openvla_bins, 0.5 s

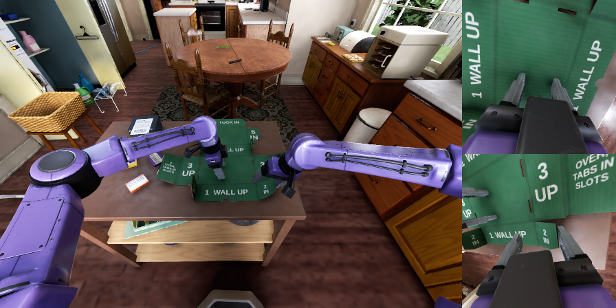R 124 96 601, -34 50 80, 94 22 26, 74. L -38 62 685, 22 68 70, 2 72 -70, 55. Base. Head 2 46. Camera 1350, 0 -70 -71

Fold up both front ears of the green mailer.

101 115 114 129 128 128 93 128 128 128 128 128 128 151 128 128 128 128 128
